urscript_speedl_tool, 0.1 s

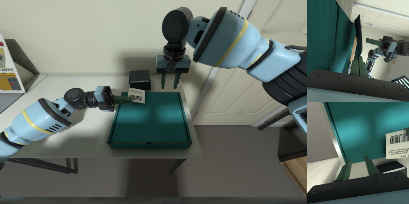R 66 278 337, 0 100 0, -100 0 0, 40. L -101 320 292, 100 6 3, 6 -100 0, 0. Base. Head 0 49. Camera 422, 0 75 66, 100 0 0

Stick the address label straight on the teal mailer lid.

speedl(in_tool([0.000, 0.000, 0.000, 0.00, 0.00, 0.00]), a=5) # right
rq_move(161) # right
speedl(in_tool([-0.117, -0.010, 0.004, -0.03, -0.12, -0.08]), a=5) # left
rq_move(254) # left
set_base([0.000, 0.000, 0.00])
set_head([0.00, 0.00])
